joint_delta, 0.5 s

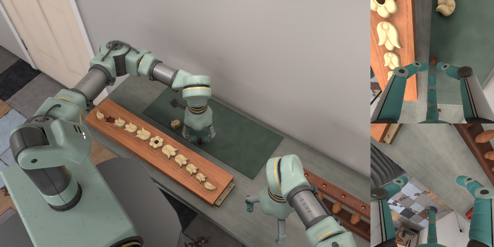R joints 108 43 -113 118 -110 88 -76, 435 -201 128, 0 0 -100, 52 -85 0, 109, tips 0 -62 146, 54 31 147, -54 31 147. L joints 77 39 -84 110 -137 112 86, 459 168 61, -1 0 -100, 62 78 -1, 21, tips 0 19 147, 16 -9 146, -16 -9 146. Torso joints 261. Base. Camera 67 -439 1134, 29 51 -81, 82 -57 -7

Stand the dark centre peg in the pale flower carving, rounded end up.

R500500500500500500500501t500500500i501500500m500500500 L493506497493496489491501t500500500i501500500m499500500 B500500500
